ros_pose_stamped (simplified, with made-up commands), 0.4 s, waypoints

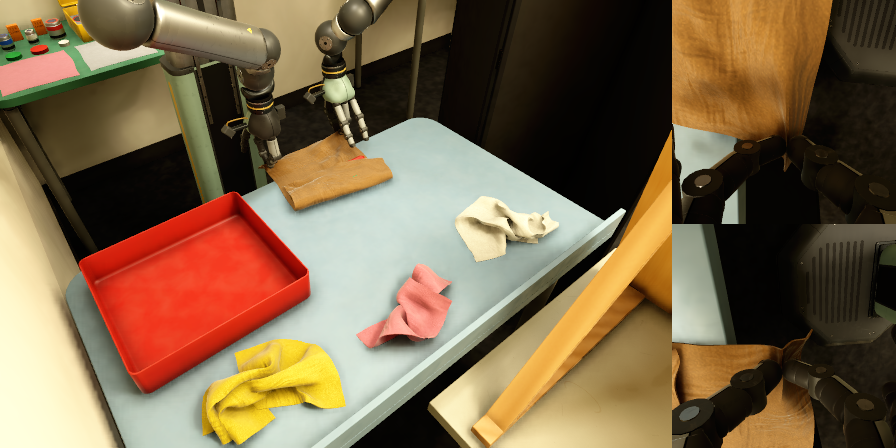R 267 -39 33, -3 1 -100, -100 0 3, 0, tips 0 -11 145, 23 78 145, 0 6 147, -23 77 145. L 265 181 34, 11 0 -99, -99 0 -11, 0, tips 0 11 145, 23 -84 143, 0 -6 146, -23 -80 144. Base. Camera 1103 -440 714, -58 41 -70, 60 80 -2
right_pose: {position: {x: 0.2672, y: -0.0386, z: 0.0334}, orientation: {x: 0.708, y: -0.706, z: -0.015, w: 0.009}}
right_gripper: {position: 0.0000}
right_thumb: {thumb_x: 0.0000, thumb_y: -0.0106, thumb_z: 0.1448}
right_index: {index_x: 0.0230, index_y: 0.0780, index_z: 0.1454}
right_middle: {middle_x: 0.0000, middle_y: 0.0063, middle_z: 0.1467}
right_ring: {ring_x: -0.0230, ring_y: 0.0771, ring_z: 0.1448}
left_pose: {position: {x: 0.2651, y: 0.1815, z: 0.0341}, orientation: {x: -0.708, y: 0.704, z: -0.037, w: 0.040}}
left_gripper: {position: 0.0000}
left_thumb: {thumb_x: 0.0000, thumb_y: 0.0109, thumb_z: 0.1448}
left_index: {index_x: 0.0230, index_y: -0.0836, index_z: 0.1434}
left_middle: {middle_x: 0.0000, middle_y: -0.0058, middle_z: 0.1464}
left_ring: {ring_x: -0.0230, ring_y: -0.0805, ring_z: 0.1444}
base: {forward: 0.0000, left: 0.0000, turn_left: 0.000}

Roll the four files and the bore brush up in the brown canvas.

right_pose: {position: {x: 0.2696, y: -0.0386, z: 0.0325}, orientation: {x: 0.708, y: -0.706, z: -0.016, w: 0.010}}
right_thumb: {thumb_x: 0.0000, thumb_y: 0.0034, thumb_z: 0.1380}
right_index: {index_x: 0.0230, index_y: 0.0779, index_z: 0.1455}
right_middle: {middle_x: 0.0000, middle_y: -0.0159, middle_z: 0.1346}
right_ring: {ring_x: -0.0230, ring_y: 0.0777, ring_z: 0.1449}
left_pose: {position: {x: 0.2673, y: 0.1814, z: 0.0333}, orientation: {x: -0.708, y: 0.704, z: -0.037, w: 0.040}}
left_thumb: {thumb_x: 0.0000, thumb_y: -0.0041, thumb_z: 0.1378}
left_index: {index_x: 0.0230, index_y: -0.0876, index_z: 0.1402}
left_middle: {middle_x: 0.0000, middle_y: 0.0164, middle_z: 0.1343}
left_ring: {ring_x: -0.0230, ring_y: -0.0809, ring_z: 0.1444}
base: {forward: -0.0003, left: 0.0000, turn_left: 0.000}
